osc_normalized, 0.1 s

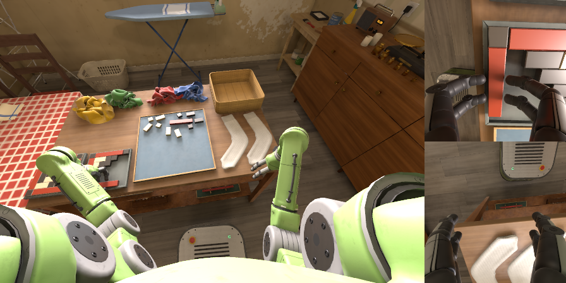R 359 -285 71, 0 0 -100, 0 100 0, 126, tips 18 -74 147, 18 74 147, -18 74 147, -18 -74 147. L 368 477 26, 0 0 -100, 100 9 0, 30, tips 18 23 130, 18 -23 131, -18 -22 131, -18 23 131. Base. Camera 102 -4 742, 55 -4 -84, -8 -100 0

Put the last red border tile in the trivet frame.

[0.000, 0.000, 0.000, 0.000, 0.000, 0.000, -1.00, 0.000, 0.000, 0.000, 0.000, 0.000, 0.000, 0.000, 0.000, 0.000, 0.000, 0.000, 0.000, -0.001, -0.004, 0.033, 0.000, 0.000, 0.000, 0.47, 0.000, 0.000, 0.000, 0.000, -0.010, 0.000, 0.000, -0.010, 0.000, 0.000, 0.010, 0.000, 0.000, 0.000, 0.000]
